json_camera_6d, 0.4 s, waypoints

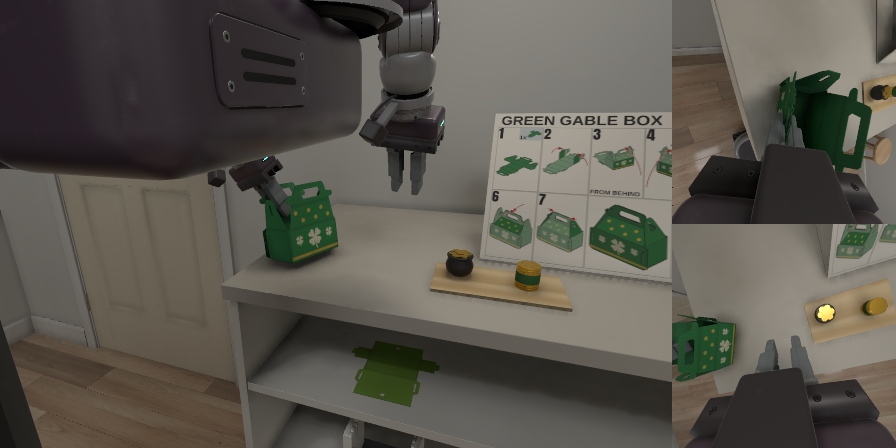R 113 -66 599, 12 74 66, 89 21 -40, 22. L -105 -29 759, 53 77 35, 68 -14 -72, 6. Base. Camera 290, -2 -95 -30
{"right": {"position": [0.113, -0.066, 0.599], "rotation": [0.432, -0.637, 0.638, 0.894, 0.209, -0.397], "gripper": 0.022}, "left": {"position": [-0.105, -0.029, 0.759], "rotation": [0.506, -0.616, 0.603, 0.680, -0.145, -0.719], "gripper": 0.006}, "base": [0.000, 0.000, 0.000]}

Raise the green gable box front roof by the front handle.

{"right": {"position": [0.212, -0.050, 0.565], "rotation": [0.495, -0.574, 0.652, 0.854, 0.185, -0.486], "gripper": 0.061}, "left": {"position": [-0.090, -0.030, 0.759], "rotation": [0.705, -0.577, 0.413, 0.520, 0.023, -0.854], "gripper": 0.000}, "base": [0.000, 0.000, 0.000]}
